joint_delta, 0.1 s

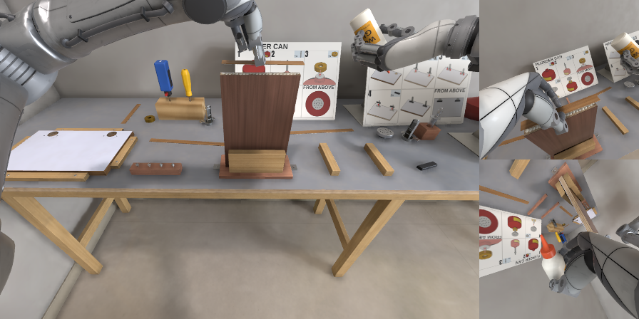R joints 53 44 4 89 -94 71 34, 728 -223 349, 92 35 16, -21 80 -56, 36, tips 14 24 134, 26 76 135, 6 77 135, -11 72 131. L joints 95 52 -54 117 72 -88 98, 625 26 319, 9 -37 -93, -99 -11 -5, 4, tips 17 -36 123, 19 -64 124, 7 -48 73, -11 -44 65. Torso joints 566. Base. Camera 140 10 454, 75 10 -65, 13 -99 0

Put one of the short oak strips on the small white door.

R500500500500500500500485t499529492i498483495m500489497r500500500 L496501500502501500503496t500495499i501504498m500500500r500500500 B500500500
